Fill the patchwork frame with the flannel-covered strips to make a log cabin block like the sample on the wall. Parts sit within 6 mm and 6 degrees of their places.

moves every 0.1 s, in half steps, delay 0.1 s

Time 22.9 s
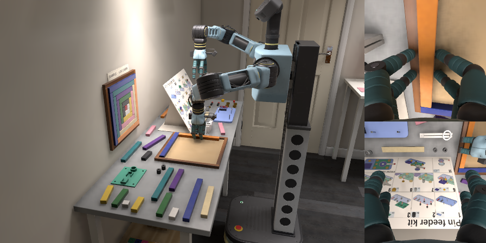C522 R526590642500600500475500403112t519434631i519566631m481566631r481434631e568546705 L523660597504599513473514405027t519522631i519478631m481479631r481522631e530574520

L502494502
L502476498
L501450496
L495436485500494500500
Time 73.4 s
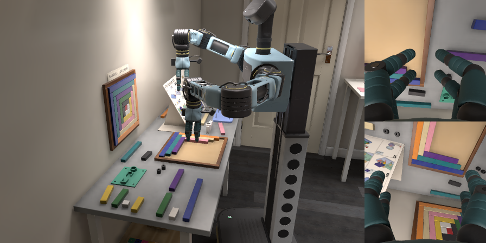C522 R502590586500600501499501400112t519434631i519566631m481566631r481434631e531547662 L514631528500600500484500401027t518522631i519478631m481478631r481523631e546568464

B507519521
hold
hold
hold
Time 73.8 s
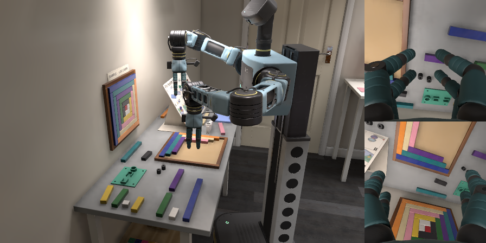C522 R499590574500600501504501400112t519434631i519566631m481566631r481434631e521547648 L514631517500600500490500401027t518522631i519478631m481478631r481523631e550568451

hold
hold
hold
hold
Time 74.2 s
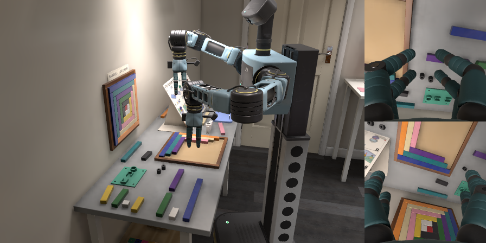C522 R500590575500600500504500400112t519434631i519566631m481566631r481434631e521547648 L514631518500600500490500401027t518522631i519478631m481478631r481523631e551568451

hold
hold
hold
hold
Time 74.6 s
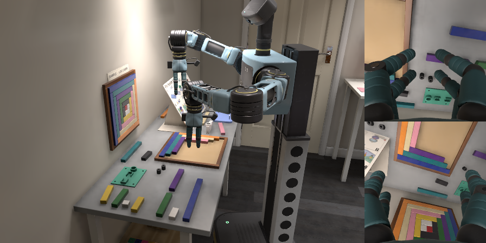C522 R500590575500600500504500400112t519434631i519566631m481566631r481434631e521547647 L514631518500600500490500401027t518522631i519478631m481478631r481523631e551568451

hold
R502508502e500510498 L502508502e498510500
R502524502e500526498 L502524502e498524500
R502542502e500544500 L502542502e498544500
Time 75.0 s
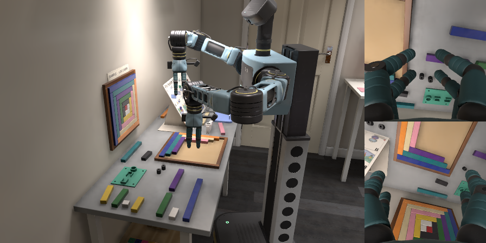C522 R500591575500600500504500400112t519434631i519566631m481566631r481434631e521547647 L514632518500600500490500401027t518522631i519478631m481478631r481523631e551568451

R502556502e498556500 L502554502e498554500
R502562502e498558500 L502560502e498558500
R502558502e498556500 L502558502e498554500
R502546502e500550498 L502546500e498550500
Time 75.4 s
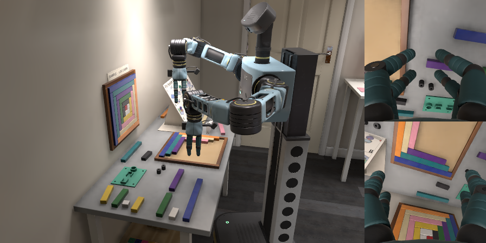C522 R500601575500600500504500400112t519434631i519566631m481566631r481434631e521555648 L514641518500600500490500401027t518522631i519478631m481478631r481523631e550577451

R502528502e502536498 L502528500e500536500
hold
hold
hold
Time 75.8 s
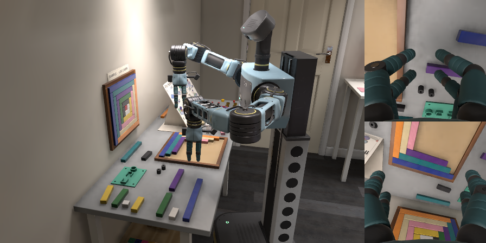C522 R500606575500600500504500400112t519434631i519566631m481566631r481434631e521562647 L514646518500600500490500401027t518522631i519478631m481478631r481523631e551584451

hold
R504500510t500508500i500492500m500492500r500508500 L497500494500494500500
R508500521t500512500i500488500m500488500r500512500 L491500485500488500500
R514498548500502500500t500511500i500489500m500489500r500511500 L479500459500468500500
R523498575500506500500t500511499i500489499m500489499r500511499 L467500435500450500500
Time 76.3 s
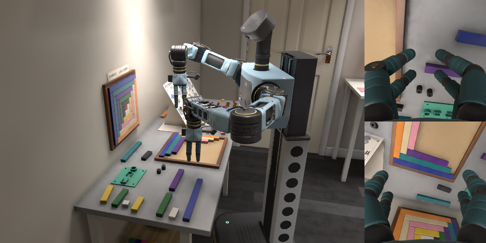C522 R500606576500600500504500400102t519441632i519559632m481559632r481441632e522562649 L514646517500600500492500400027t518522631i519478631m481478631r481523631e551584450

R531498598500518500500t500511500i500489500m500489500r500511500 L456498410500432500500
R537500611500532500500t500511500i500489500m500489500r500511500 L450498399498424500500
R545500620500548500500t500512500i500488500m500488500r500512500e570514604 L447498391498420500500
R550500627502558498500t500512500i500489500m500489500r500511500e582516604 L445500390498418500500
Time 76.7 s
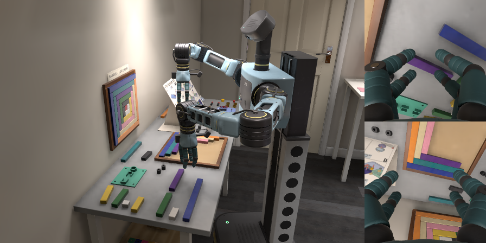C522 R504606591500600500495500400075t519455631i519546631m481546631r481454631e528565663 L507646503500600501528500404027t518522631i519478631m481478631r481523631e558585447

R553498631502564498500t500512500i500489500m500489500r500511500 L444500388498418500500
R555498633502566498500t500512500i500488500m500488500r500512500 L445498390498418500500
R555500633502568500500t500511500i500488500m500488500r500512500 L445498390498418500500
R555502633502568498500t500505500i500489500m500489500r500511500 L445500392498420502500
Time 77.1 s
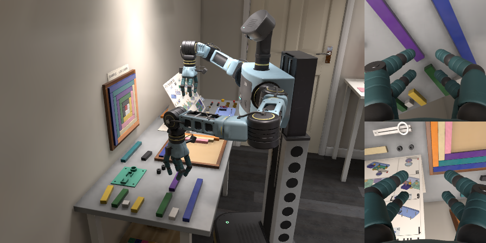C522 R512605613500600499460499408047t519470631i519533631m481533631r481467631e544569681 L497646483501600501570500429027t518522631i519478631m481478631r481523631e563585445

R555510633502568498500t500504500i500494500m500494500r500506500 L453508402498428502500
R555522633502568498500t500503499i500496499m500496499r500504499 L460518422498440502500
R555544633502568500500t500508498i500490497m500490497r500510497 L475538449498460500500
R555562635502568500500t500501500i500498500m500498500r500501500 L487554474e485506505
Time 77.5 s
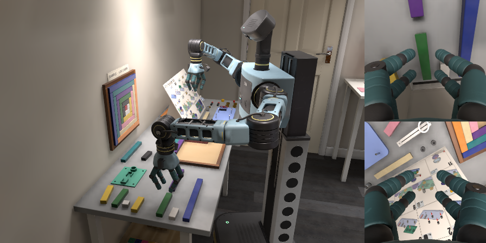C522 R521607636500600499427499432030t519477631i519524631m481524631r481476631e566579693 L488648466500600501594500466027t518522631i519478631m481478631r481523631e562586445

R555576635502568498500t500498501 L496548490
R557584630502566498500i500503501m500503501r500497501 L500532498498498502500
R553586623502560498500e643524470
R549586611504550499500e624498463
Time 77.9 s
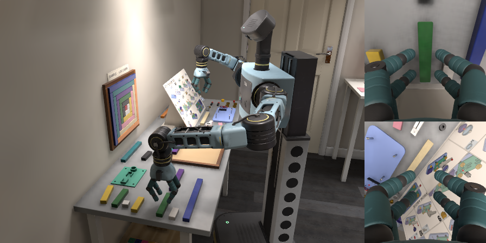C522 R530619659500600498406499466027t519478631i519521631m481521631r481478631e593592695 L486655462501600500597500474027t518522631i519478631m481478631r481523631e560587446

R536584583504534499500
R523582553504520501500 L500500500
R510576525
R506566509
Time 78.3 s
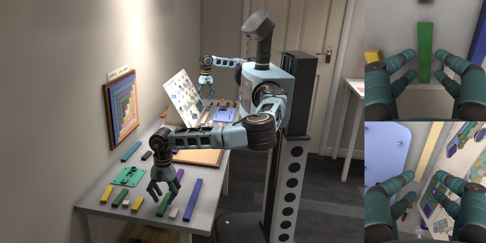C522 R537634675500600499401500489028t519478631i519522631m481522631r481478631e611591689 L486656462500600500597500475027t518522631i519478631m481478631r481523631e560587446

R503544504
R502524502
hold
hold
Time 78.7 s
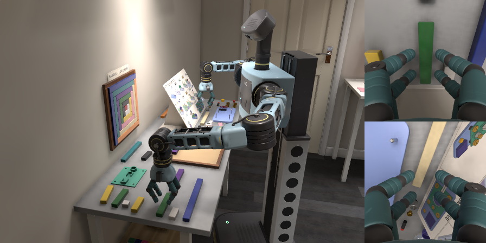C522 R537643676500600500400500490028t519478631i519522631m481522631r481478631e613590688 L486656462500600500597500475027t518522631i519478631m481478631r481523631e560587446

hold
hold
hold
R504498499
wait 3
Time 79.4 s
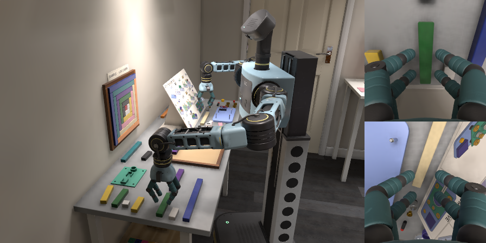C522 R537644676500600500400500490028t519478631i519522631m481522631r481478631e613590688 L486656463500600500597500475027t518522631i519478631m481478631r481523631e560587446

L502510500
L502520500
L502528498
L502530498
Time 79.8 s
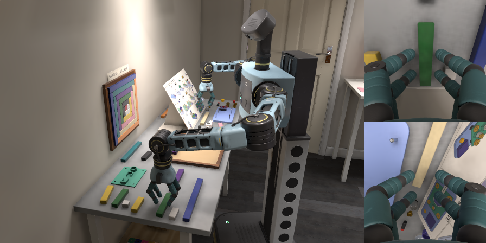C522 R537644676500600500400500490028t519478631i519522631m481522631r481478631e613590688 L486658462500600500597500475027t518522631i519478631m481478631r481523631e559587446

L502520500
hold
hold
hold
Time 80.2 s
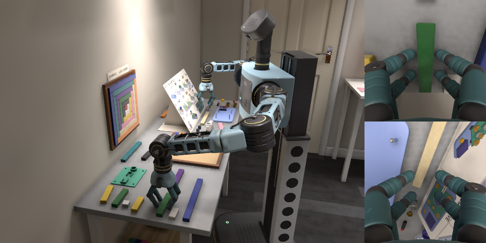C522 R537644676500600500400500490028t519478631i519522631m481522631r481478631e613590688 L486662462500600500597500475027t518522631i519478631m481478631r481523631e559588446

Lt500495500i500505500m500505500r500495500
hold
Lt500495500i500505500m500505500r500495500
Lt500499500i500501500m500502500r500498500
Lt500497499i500506498m500505498r500495498
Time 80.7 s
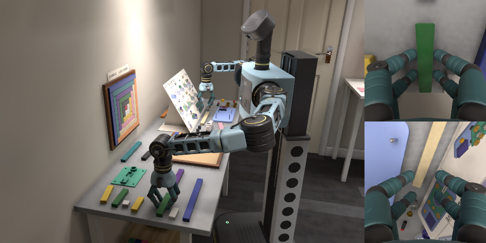C522 R537644676500600500400500490028t519478631i519522631m481522631r481478631e613590688 L486662462500600500597500475021t518518631i519481632m481481631r481519631e559588446

Lt500496498i500508497m500506497r500494497
L502498500m500506498r500494498
L502488500i500507498
L502472500i500506498
L500442502
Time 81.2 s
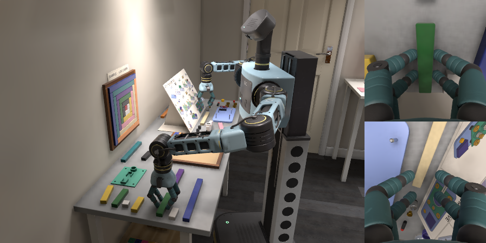C522 R537644676500600500400500490028t519478631i519522631m481522631r481478631e613590688 L486661462500600500597500475020t518518631i519482631m481482631r481518631e559588446

L504418510
L508422537501500504500
L516442568501500506500
L522470606502500510500
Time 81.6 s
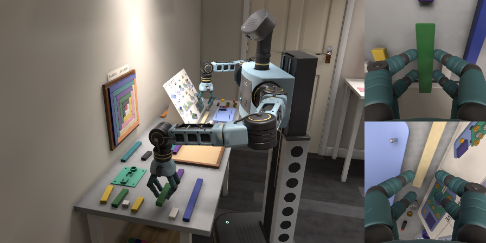C522 R537644676500600500400500490028t519478631i519522631m481522631r481478631e613590688 L487650464499600500597501475020t518518631i519482631m481482631r481518631e561586446

L526486631504500511500
L529496647504500513500e481496509
Re498504500 L530500655506500513500e468494516
L533500657506500513500e455496522
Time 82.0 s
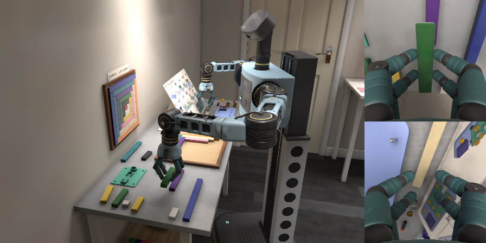C522 R537644676500600500400500490028t519478631i519522631m481522631r481478631e613590688 L490646485492600501596508475020t518518631i519482631m481482631r481518631e560585446

L532502655507502515500e445496532
L532500655507502515500
L532500655507502515500
L533500657507500515500
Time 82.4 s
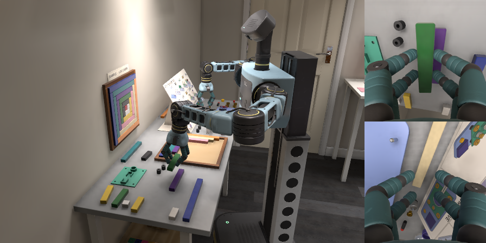C522 R537644676500600500400500490028t519478631i519522631m481522631r481478631e613591688 L495646512483599503595517475020t518518631i519482631m481482631r481518631e551584451

L533500657507500515500
L533500657507502515500e410498594
L532500655506502513500e413498610
L532500651506502513500e421500621
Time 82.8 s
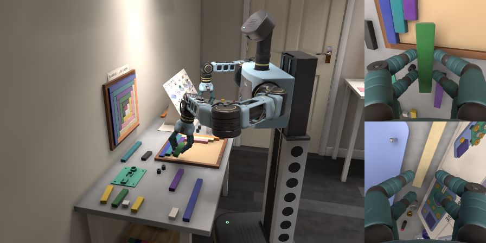C522 R537644676500600500400500490028t519478631i519522631m481522631r481478631e613591688 L499646539475597506593526475020t518518631i519482631m481482631r481518631e536585463

L528502643506500513500e433508621
L524512616506502511500e453510603
L518526582506502509500
L512538545
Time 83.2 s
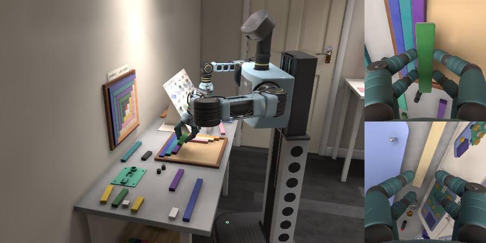C522 R537644676500600500400500490028t519478631i519522631m481522631r481478631e613590688 L504647564468594508591533475020t518518631i519482631m481482631r481518631e523585484

L507540519
L503530504
hold
hold
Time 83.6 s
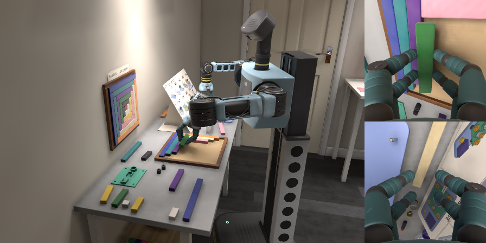C522 R537644676500600500400500490028t519478631i519522631m481522631r481478631e613591688 L505653570466593509590536475020t518518631i519482631m481482631r481518631e522588489

hold
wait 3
L503498495
hold
hold
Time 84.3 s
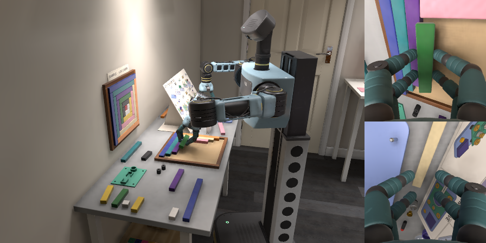C522 R537644676500600500400500490028t519478631i519522631m481522631r481478631e613591688 L505654570466593510590536475020t518518631i519482631m481482631r481518631e522589489

L502500498
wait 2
L502504500
L502508500
L502518500
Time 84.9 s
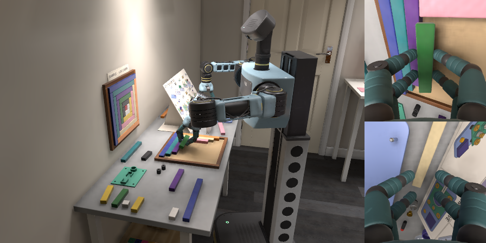C522 R537644676500600500400500490028t519478631i519522631m481522631r481478631e613591688 L505654570466593510590536475020t518518631i519482631m481482631r481518631e522589489

L500526500
L501524504
L499518506
L501508506
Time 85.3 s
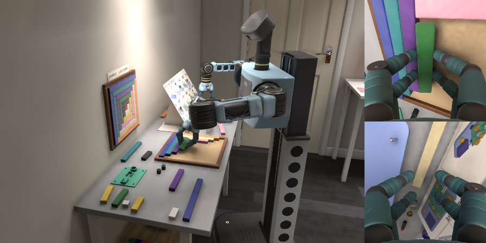C522 R537644676500600500400500490028t519478631i519522631m481522631r481478631e613591688 L505658570466593510590536475020t518518631i519482631m481482631r481518631e522591490

hold
hold
hold
Lt500497500i500505499m500504499r500496499
Lt500499500i500502500m500501500r500499500
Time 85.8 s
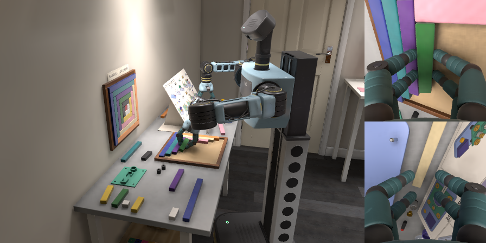C522 R537644676500600500400500490028t519478631i519522631m481522631r481478631e613590688 L505659571465593510590536475020t518518631i519482631m481482631r481518631e521592491

Lt500501500i500499500m500499500r500501500
L502500498498500500500t500503500i500497500m500497500r500503500
hold
hold
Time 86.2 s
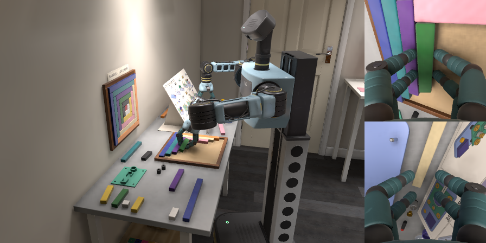C522 R537644676500600500400500490028t519478631i519522631m481522631r481478631e613591688 L505659571465593509590536475024t518520631i519480631m481480631r481520631e521592491

L500500500
L498500500
L496500501
L494500501
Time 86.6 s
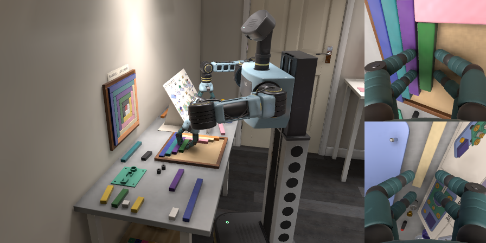C522 R537644676500600500400500490028t519478631i519522631m481522631r481478631e613591688 L504659571465593509590536475026t518521631i519479631m481479631r481521631e521592491

L494498501
L498496498t500500499
L502488498
L503464495r500499500
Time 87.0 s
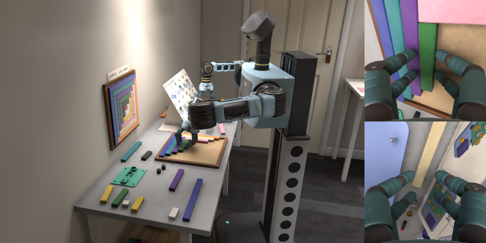C522 R537644676500600500400500490028t519478631i519522631m481522631r481478631e613591688 L503659571466593509590536475026t518522631i519479631m481479631r481522631e521592492

L503442491e500466490
L493440473500500498500
L483454446499500496500t500501501i500499500m500499500r500501500
L467472410499500492500
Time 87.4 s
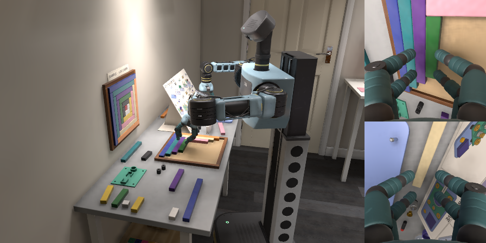C522 R537644676500600500400500490028t519478631i519522631m481522631r481478631e613591688 L503650569466594509590535475026t518521630i519479631m481479631r481521631e521587489

L456488382498500488500
L446496363496498487500e554492400
L445500355496498487500e561494404
L445498353496498487500e563492416
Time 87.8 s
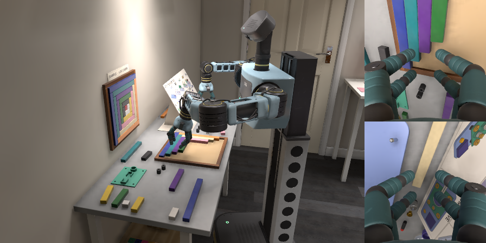C522 R537644676500600500400500490028t519478631i519522631m481522631r481478631e613591688 L495648549472596508592529475028t518522631i519478631m481478631r481522631e529585473

L445500353496498487500e561498427
Re498504500 L444500351496498487500e557500442
L444500351494498487500e549500453
L445500353494498489500e537500467
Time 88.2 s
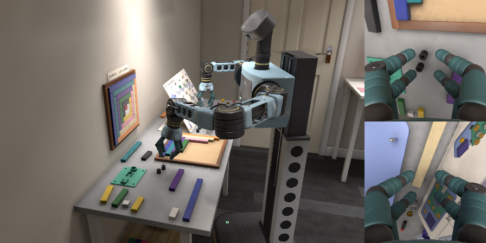C522 R537644676500600500400500490028t519478631i519522631m481522631r481478631e613590688 L485648523481598506595520475028t518522631i519478631m481478631r481522631e540585459

L445498353494498489500
L445498353496498487500
L445498353496500487500
L443498354496500487500
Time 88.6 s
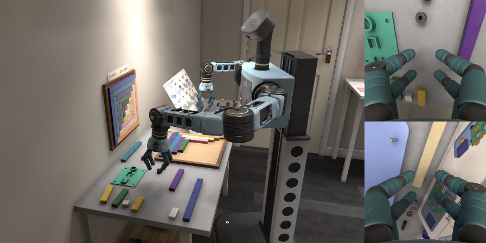C522 R537644676499600500400499490028t519478631i519522631m481522631r481478631e613591688 L476648497489599504596512475028t518522631i519478631m481478631r481522631e546585454

L443500355494500489500
Re496500501 L446500361494498489500e470500525
L452504372494498489500e461502535
L463518403e461504533
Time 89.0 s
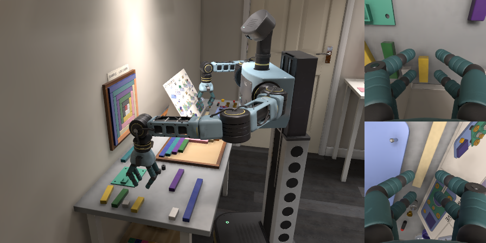C522 R537644676500600500400500490028t519478631i519522631m481522631r481478631e613591688 L466648472497600502597504476028t518522631i519478631m481478631r481522631e544586456

L475536437495500495500e469514532
L487542470496500499500
L494538489
L500524498
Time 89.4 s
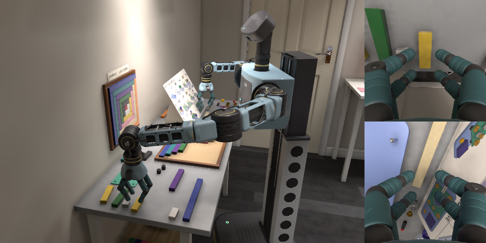C522 R537644676499600500400499490028t519478631i519522631m481522631r481478631e613592688 L462654461500600501597500476028t518522631i519478631m481478631r481522631e538588461

hold
hold
hold
hold
hold
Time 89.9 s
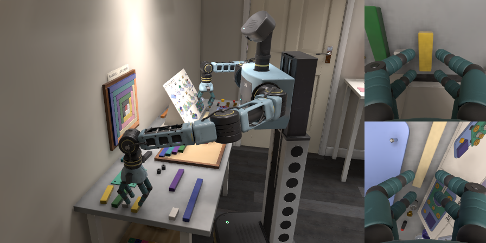C522 R537644676500600500400500490028t519478631i519522631m481522631r481478631e613592688 L462656460500600500597500476028t518522631i519478631m481478631r481522631e538589461

L502500502
hold
L502500502
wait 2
L502508502
L502520500
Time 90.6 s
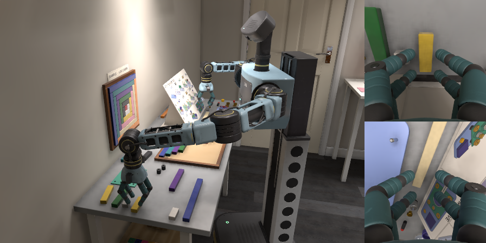C522 R537644676500600500400500490028t519478631i519522631m481522631r481478631e613592688 L462656461500600500597500476028t518522631i519478631m481478631r481522631e538589461

L502528500
L502528500
L502520500
hold
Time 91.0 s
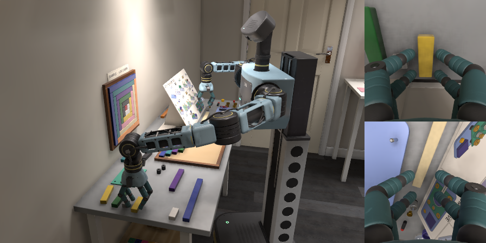C522 R537644676500600500400500490028t519478631i519522631m481522631r481478631e613592688 L462661461500600500597500476028t518522631i519478631m481478631r481522631e537591462

hold
hold
Lt500495500i500505500m500505500r500495500
hold
Lt500495500i500505500
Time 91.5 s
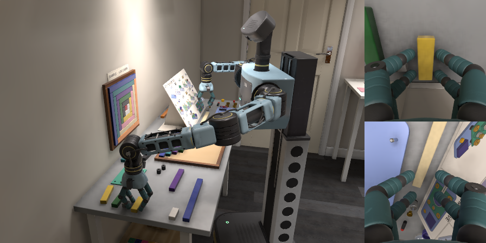C522 R537644676500600500400500490028t519478631i519522631m481522631r481478631e613592688 L462662461500600500597500476026t518521631i519479631m481479631r481521631e537592462

Lt500499500i500501500m500501500r500499500
Lt500497499i500506498m500505498r500495498
Lt500496499i500507498m500507498r500494498
L502496500t500496498m500506498
L502486502i500506498
L502470502
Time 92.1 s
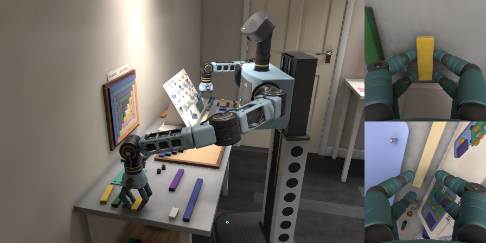C522 R537644676500600500400500490028t519478631i519522631m481522631r481478631e613592688 L462662461500600500597500476020t518518631i519482631m481482631r481518631e537592462

L503442504
L506420509500504500500
L518422533501514504500
L533442561503524506500
